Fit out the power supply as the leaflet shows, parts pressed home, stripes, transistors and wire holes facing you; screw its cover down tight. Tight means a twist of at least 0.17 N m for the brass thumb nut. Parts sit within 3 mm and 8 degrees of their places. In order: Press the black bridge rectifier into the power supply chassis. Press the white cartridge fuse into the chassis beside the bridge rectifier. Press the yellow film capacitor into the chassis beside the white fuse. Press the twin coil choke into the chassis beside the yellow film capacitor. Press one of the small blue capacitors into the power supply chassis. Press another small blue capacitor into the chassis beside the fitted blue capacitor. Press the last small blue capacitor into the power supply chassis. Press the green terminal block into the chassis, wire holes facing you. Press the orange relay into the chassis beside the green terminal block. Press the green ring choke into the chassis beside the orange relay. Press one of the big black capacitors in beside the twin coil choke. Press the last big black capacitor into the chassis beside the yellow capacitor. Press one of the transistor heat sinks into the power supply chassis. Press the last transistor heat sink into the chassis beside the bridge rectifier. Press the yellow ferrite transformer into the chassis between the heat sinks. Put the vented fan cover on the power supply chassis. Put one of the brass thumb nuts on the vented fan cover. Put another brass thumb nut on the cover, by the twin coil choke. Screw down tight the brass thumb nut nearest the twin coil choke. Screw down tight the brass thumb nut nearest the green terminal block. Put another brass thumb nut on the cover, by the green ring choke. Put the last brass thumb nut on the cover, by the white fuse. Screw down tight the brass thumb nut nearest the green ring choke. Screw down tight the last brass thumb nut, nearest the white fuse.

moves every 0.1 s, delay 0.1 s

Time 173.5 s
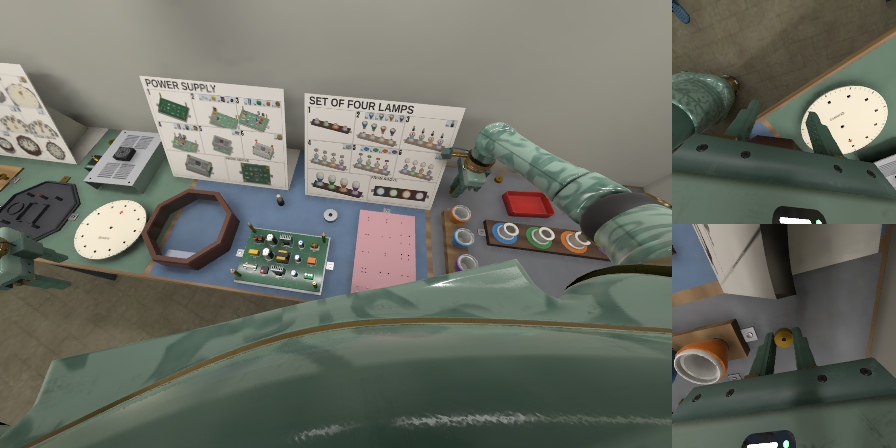C563 R597649359500600500514500599024e612573291 L340631286500600500444500583066e365549223

R488458482
R484476476
R483490474
R486498478
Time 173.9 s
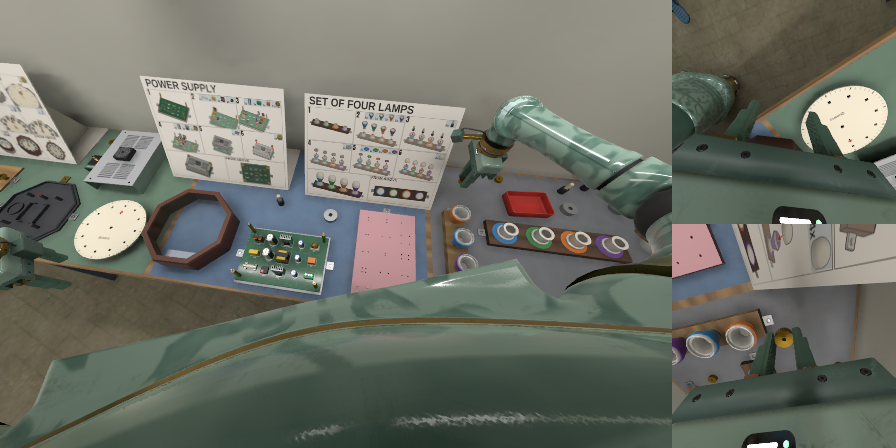C563 R593632353501600501514499599024e621564287 L340631286500600500444500583066e365549223

R490500485
R495501492
hold
hold
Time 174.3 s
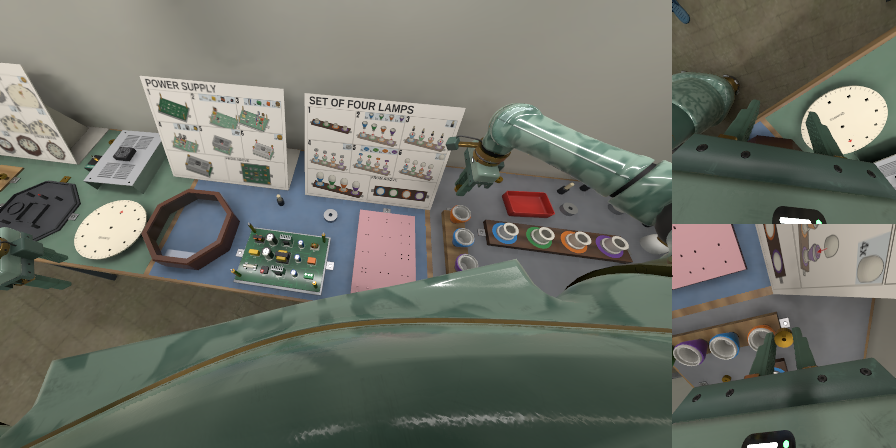C563 R589632346500600500514500599024e623562284 L340631286500600500444500583066e365549223

hold
B500502499
B500506494
B500512488
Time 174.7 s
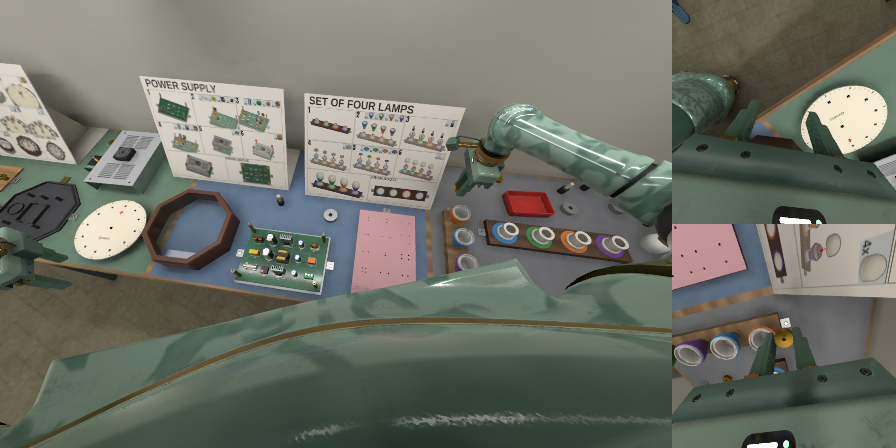C563 R589632346500600500514500599024e623562284 L340631286500600500444500583066e365549223

B500519482
B500525476
B501531470
B501537464
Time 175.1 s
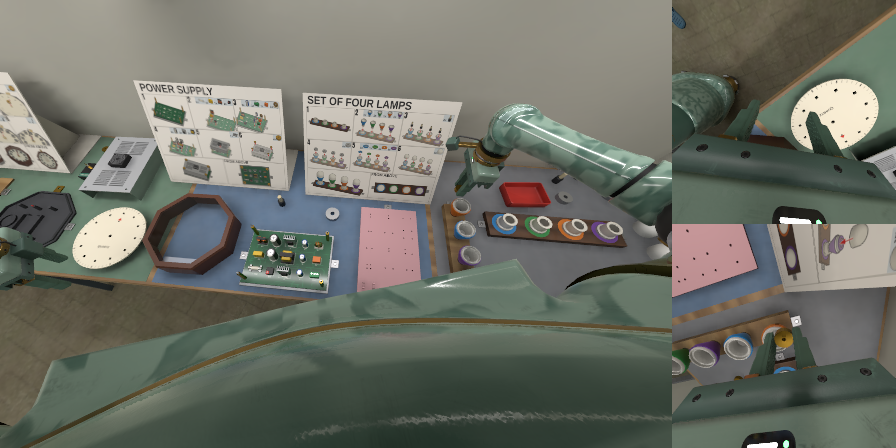C563 R589632346500600500514500599024e624562286 L340631286500600500444500583066e367549222

B501542459
B501546455
B502550451
B502553449
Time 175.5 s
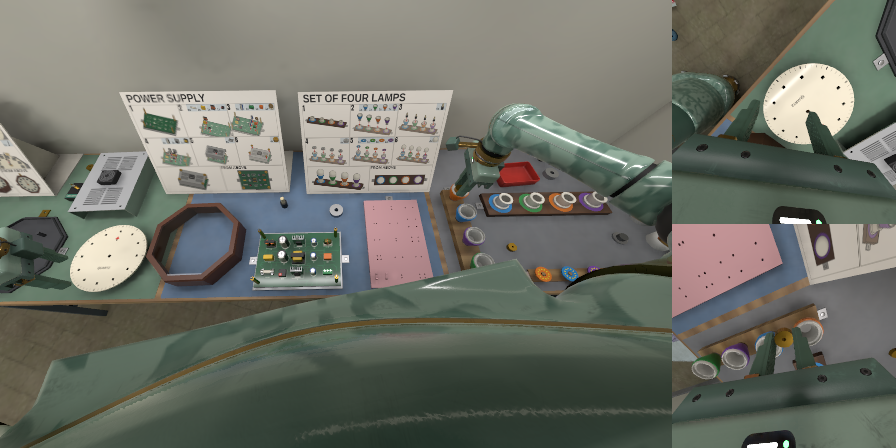C563 R589632346500600500514500599024e624562287 L340631286500600500444500583066e367549221

B503555447
B503557445
B503559443
B502558444
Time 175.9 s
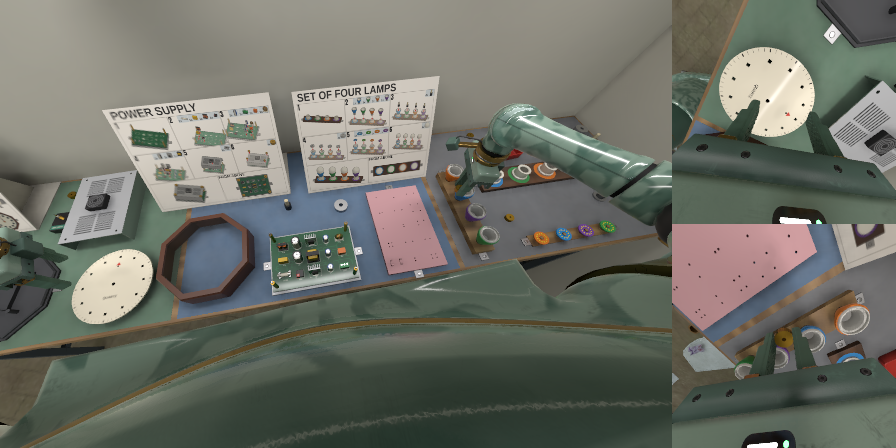C563 R589632346500600500514500599024e625562287 L340631286500600500444500583066e368549221

B502558444
R500499500 B502555446
B502553448
B502550452
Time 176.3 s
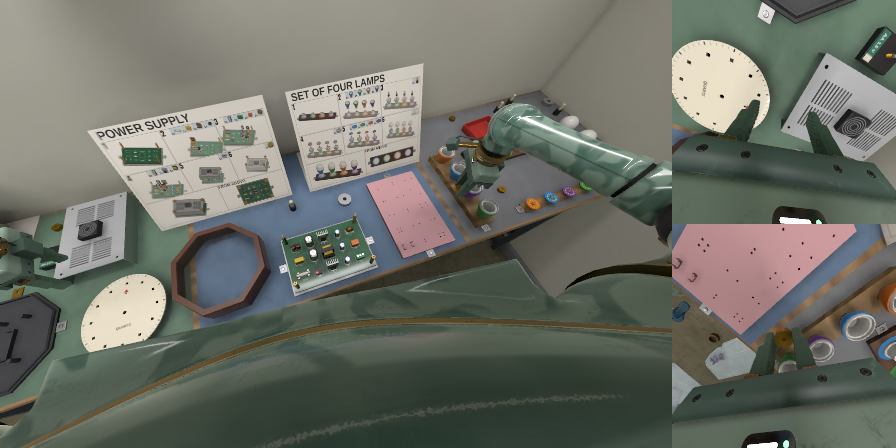C563 R589631346500600500514500599024e625562287 L340631286500600500444500583066e368549221

B502546456
B501542460
B501537464
B501531470
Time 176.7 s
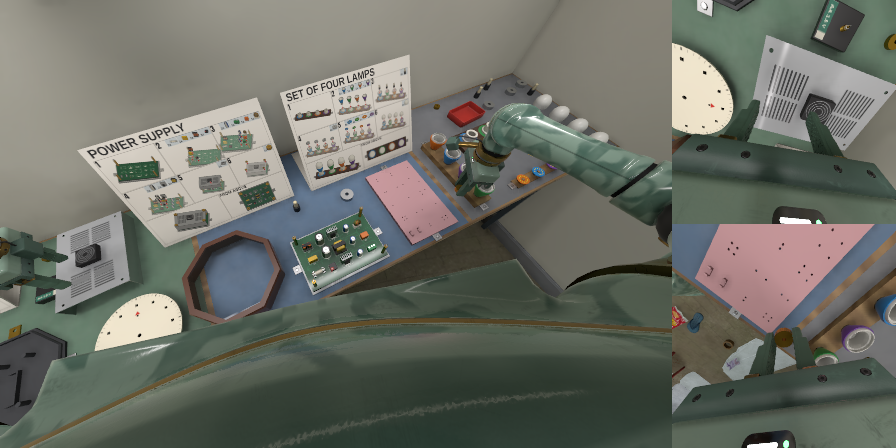C563 R589631346500600500514500599024e625562286 L340631286500600500444500583066e367549222

B501525475
B500519482
B500512488
B500505495
